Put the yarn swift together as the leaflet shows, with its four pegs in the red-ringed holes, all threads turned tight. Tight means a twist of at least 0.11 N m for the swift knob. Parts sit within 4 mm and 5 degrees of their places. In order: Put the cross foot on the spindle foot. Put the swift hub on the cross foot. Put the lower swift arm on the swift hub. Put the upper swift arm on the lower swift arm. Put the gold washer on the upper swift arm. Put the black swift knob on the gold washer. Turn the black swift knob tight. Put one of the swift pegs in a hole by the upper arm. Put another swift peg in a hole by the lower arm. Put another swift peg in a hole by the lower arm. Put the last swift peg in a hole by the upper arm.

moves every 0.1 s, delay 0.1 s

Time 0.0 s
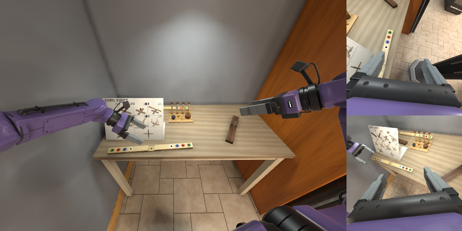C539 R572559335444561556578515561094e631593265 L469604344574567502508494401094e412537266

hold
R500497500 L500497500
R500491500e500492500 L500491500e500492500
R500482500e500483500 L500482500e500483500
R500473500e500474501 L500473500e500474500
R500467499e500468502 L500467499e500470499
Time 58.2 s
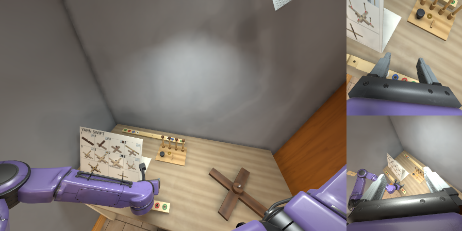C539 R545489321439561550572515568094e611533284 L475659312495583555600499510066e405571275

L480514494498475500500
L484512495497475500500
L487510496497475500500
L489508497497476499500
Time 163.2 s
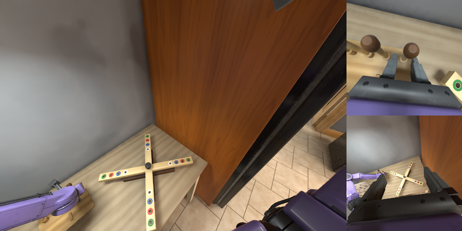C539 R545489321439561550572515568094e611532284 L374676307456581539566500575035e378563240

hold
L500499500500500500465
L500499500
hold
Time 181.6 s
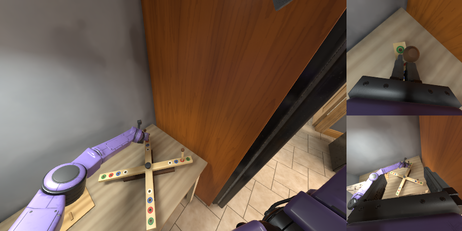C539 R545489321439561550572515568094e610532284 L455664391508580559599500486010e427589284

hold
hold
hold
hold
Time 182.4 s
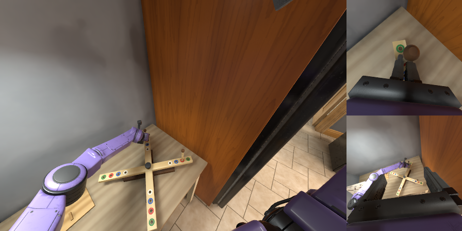C539 R545489321439561550572515568094e610532284 L455665391508580559599500486010e427589283

hold
hold
L500497497
L498490486
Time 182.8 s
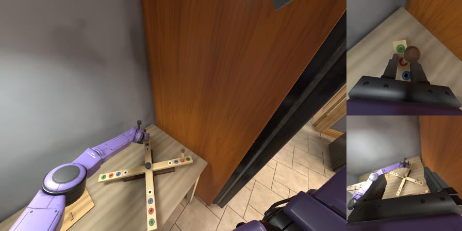C539 R545489321439561550572515568094e610532284 L455665390508580559599500486032e427589283

L496481475
L495468466
L490459462501499499500
L479458461502497499500
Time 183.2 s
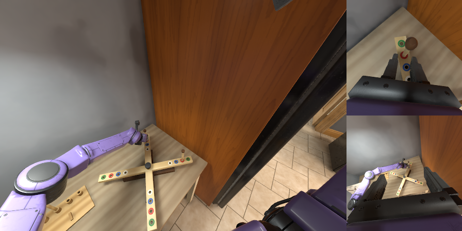C539 R545489321439561550572515568094e611532284 L453658383508580560599500486032e418581281

L465465462504494499500
L451479464507491499500
L443491466508489499500
L440499463508488500500
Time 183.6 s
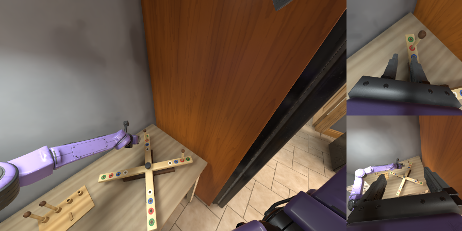C539 R545489321439561550572515568094e610532284 L442647371504576565600500494032e402569273

L442501459507487500500
L445502454506487500500
L448503450505487500500
L451503447504486500500
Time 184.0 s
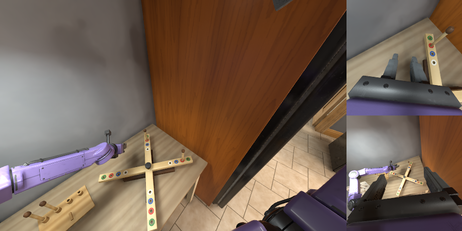C539 R545489321439561550572515568094e611532284 L423647358495571571600500508032e388568259

L453503445503486501500
L455503444502486501500
L456503443502486501500
L456505441501486500500
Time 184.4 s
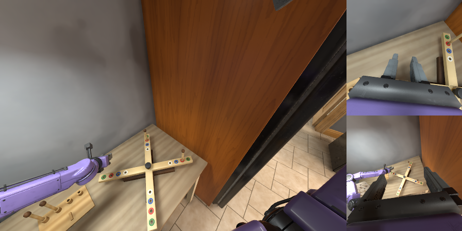C539 R545489321439561550572515568094e611532284 L408648340483568571597500523032e377570241

L457506440500485500500
L457506440498484500500
L458508440496484499500
L458510440495483498500
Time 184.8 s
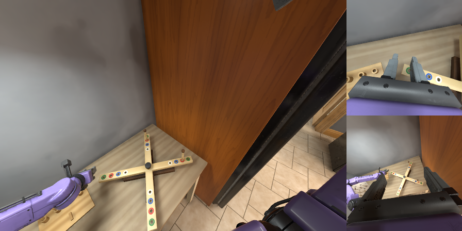C539 R545489321439561550572515568094e611532284 L394650320472568568592500539032e372573221

L459512439493482497500
L460513439491481495500
L462515440490480494500
L464517442489480492500e514514453
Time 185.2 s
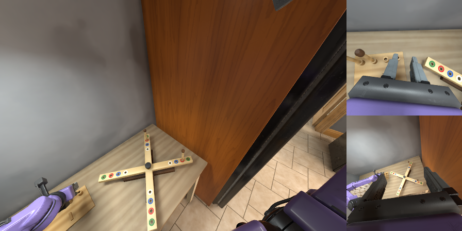C539 R545489321439561550572515568094e611532284 L380653301463574556583499556032e373579200

L466519446489481492500
L468524455491484492500
L472528468493487494500
L478531485
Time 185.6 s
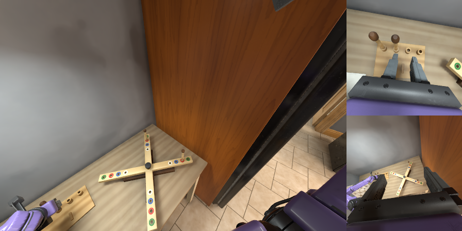C539 R545489321439561550572515568094e611533284 L369660284460583540570499572032e378583186

L484529497497496499500
L491520502
hold
hold
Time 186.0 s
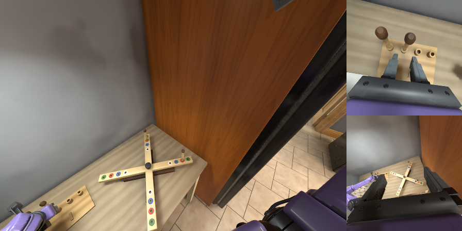C539 R545489321439561550572515568094e611533284 L364669282460585535566500575032e377583189

hold
hold
L495508505
L490515509500500499500
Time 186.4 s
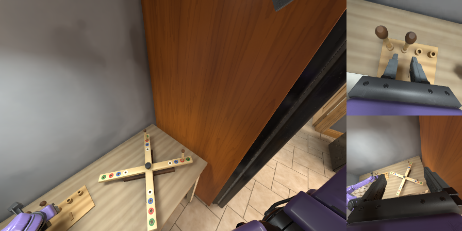C539 R545489321439561550572515568094e611533284 L364669282460585535566500575032e376583190

L487519512
L487517512
L487513512
L488510511
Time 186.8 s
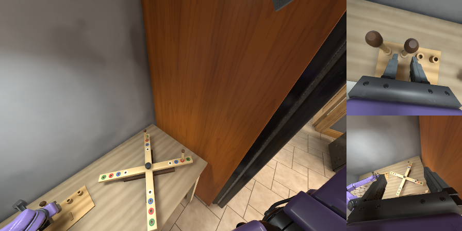C539 R545489321439561550572515568094e611533284 L360675286460585535566500575032e374581196

L491506508
hold
hold
L499500500501500500468
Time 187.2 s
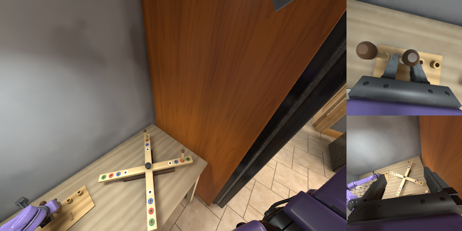C539 R545489321439561550572515568094e611533284 L358677288461585535566500575032e373579202

hold
hold
L500499500500500500500
L500498500
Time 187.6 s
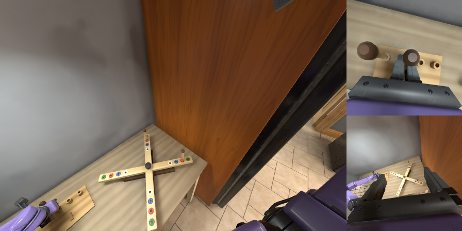C539 R545489321439561550572515568094e611533284 L357677288461585536566499575010e373579202

L500487500
L500476500
L501469500
L501470499
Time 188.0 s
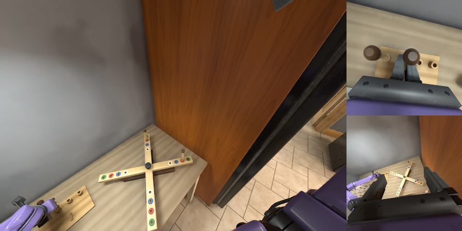C539 R545489321439561550572515568094e611533284 L357672288461585535566499575010e374580199

L500479500
hold
hold
hold
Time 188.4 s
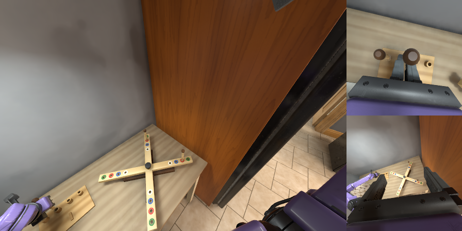C539 R545489321439561550572515568094e611533284 L357666288461585535566499575010e375581194

L500500500
hold
L508496501500502500500
L521490504500505500500
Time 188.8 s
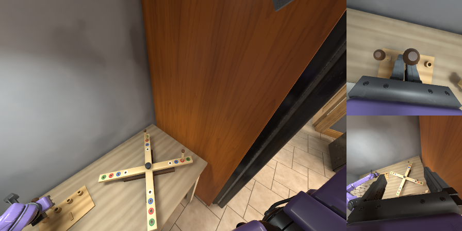C539 R545489321439561550572515568094e611533284 L357666288461585535566499575010e375581194

L533486507500510500500
L541487507500516500500
L542490506500521500500
L540493505500524500500
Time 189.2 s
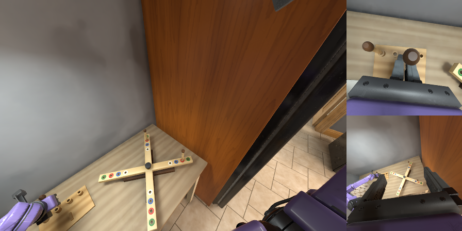C539 R545489321439561550572515568094e611533284 L368662290465585540575500567010e375582192

L537495505500525500500
L535497505500524500500
L534498505501524500500
L534499504501524500500
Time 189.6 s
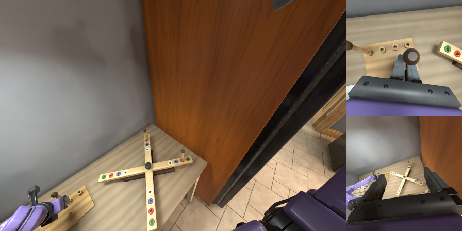C539 R545489321439561550572515568094e611533284 L380660292477585548590500544010e377583189

L534498504500525499500
L534498503500525499500
L534498503500525499500
L534499503500524500500
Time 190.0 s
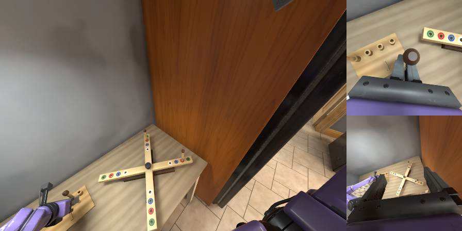C539 R545489321439561550572515568094e611533284 L391660293491585552599500517010e377583188

L534499503500524500500
L534498502500524500500
L534498502500525499500
L534498502501525499500
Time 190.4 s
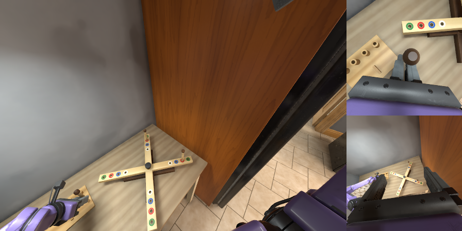C539 R545489321439561550572515568094e611533284 L402659294505585553599500490010e376582190

L533498502500525499500
L533498501500524500500
L533498501500524500500
L533498501500524500500
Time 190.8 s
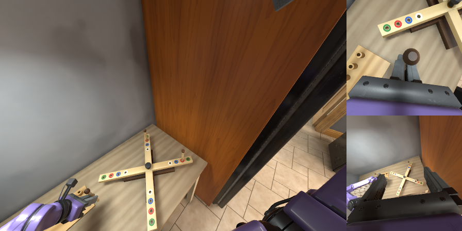C539 R545489321439561550572515568094e611533284 L413659295520585549593500462010e375581194

L533498501500525499500
L533498500500525499500
L533498500500525499500
L533498500501524500500
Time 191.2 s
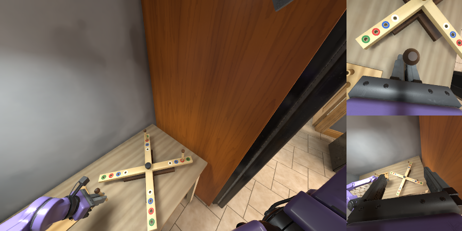C539 R545489321439561550572515568094e611533284 L424658295533585541579499438010e373579201

L533498500501524500500
L532498500500524500500e497494532
L532499499500524500500
L532499499500524499500
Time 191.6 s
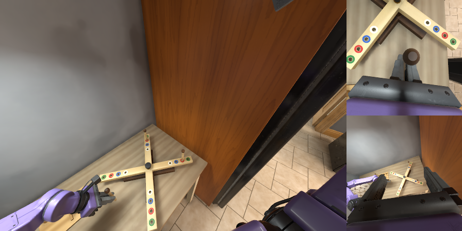C539 R545489321439561550572515568094e611533284 L435658295543585531559500419010e372576211

L533498499500525499500
L532498498500525499500
L533498497500525500500
L533498495500524500500
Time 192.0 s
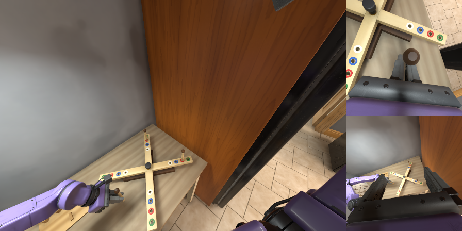C539 R545489321439561550572515568094e611533284 L445657294550585518534500406010e372574223

L534497492500524500500
L536497487500523500500
L536496482500521500500
L534496478500517499500
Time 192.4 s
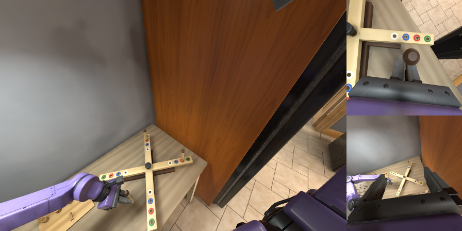C539 R545489321439561550572515568094e611533284 L457656292553585504507500400010e375572235

L526496480500512499500
L515497487
L506499494500503500500
L501500498
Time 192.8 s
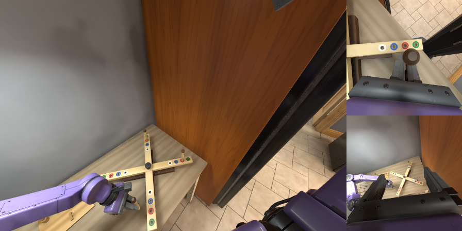C539 R545489321439561550572515568094e610533284 L465655286553584497494500400010e377571241

hold
hold
L512501499
L523503499
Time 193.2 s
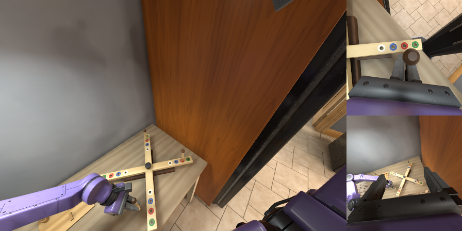C539 R545489321439561550572515568094e611533284 L465655286553585496494500400010e377571241

L531505498
L531507499
L525508499
L518509499
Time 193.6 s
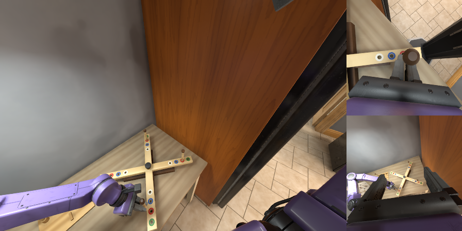C539 R545489321439561550572515568094e611533284 L474657285553585496493500400010e380572248

L509510499
L504510499
L501510499
L500510500
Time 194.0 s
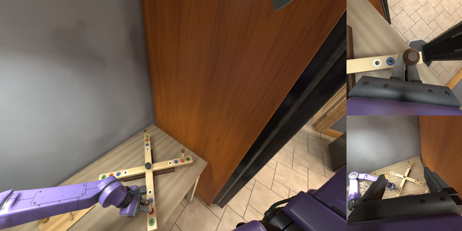C539 R545489321439561550572515568094e611533284 L478660285553585496493500400010e383573253

L500510501
L499509500
L499508500
L498507500
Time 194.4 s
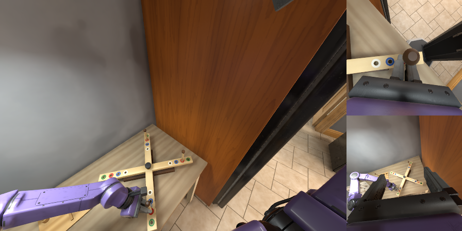C539 R545489321439561550572515568094e611533284 L478664285553585496493500400010e384575254

hold
hold
hold
hold
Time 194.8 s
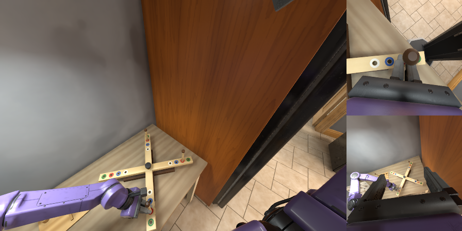C539 R545489321439561550572515568094e611533284 L477665285553585496494500400010e384576254

hold
hold
hold
L500500500500500500521
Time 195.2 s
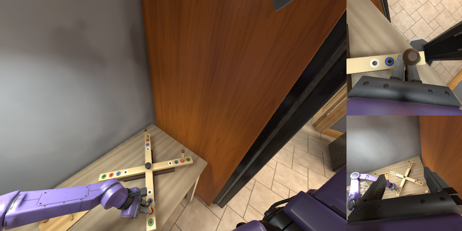C539 R545489321439561550572515568094e611533284 L477665285553585496494500400010e384576254

hold
hold
hold
hold
